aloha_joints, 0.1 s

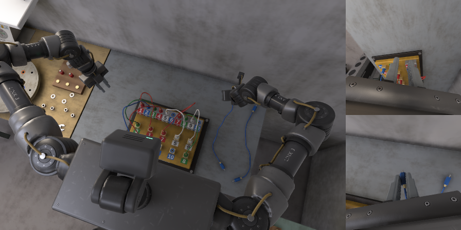R joints 79 28 -112 92 -44 -24 -55, 588 -177 111, 36 15 -92, 37 -93 -1, 13. L joints 100 61 -125 109 -57 13 21, 414 380 197, -13 -28 -95, 91 -42 0, 21. Torso joints 896. Base. Camera 83 -101 1238, 27 13 -95, 31 -95 -4
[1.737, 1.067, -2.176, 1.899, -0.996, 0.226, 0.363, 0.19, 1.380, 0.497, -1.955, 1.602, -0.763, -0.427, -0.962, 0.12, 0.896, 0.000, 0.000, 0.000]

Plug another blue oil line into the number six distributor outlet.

[1.737, 1.067, -2.176, 1.900, -0.996, 0.226, 0.364, 0.19, 1.429, 0.377, -1.913, 1.505, -0.997, -0.277, -0.778, 0.00, 0.896, 0.000, 0.000, 0.000]
